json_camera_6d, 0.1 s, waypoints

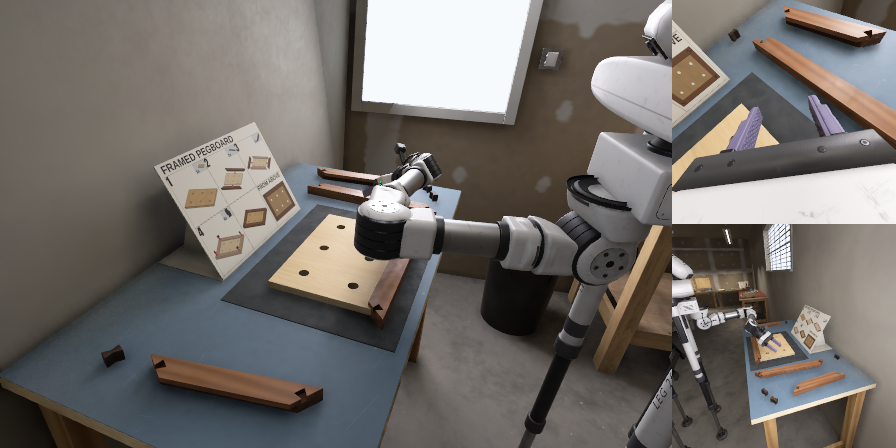R 120 -97 1236, -45 16 88, 85 -23 47, 65. Base. Camera 1407, 3 -88 -48
{"arm": {"position": [0.120, -0.097, 1.236], "rotation": [-0.280, -0.959, 0.036, 0.850, -0.230, 0.474], "gripper": 0.065}, "base": [0.000, 0.000, 0.000]}

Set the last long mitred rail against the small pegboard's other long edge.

{"arm": {"position": [0.109, -0.118, 1.273], "rotation": [-0.378, -0.925, -0.033, 0.710, -0.313, 0.630], "gripper": 0.065}, "base": [0.000, 0.000, 0.000]}
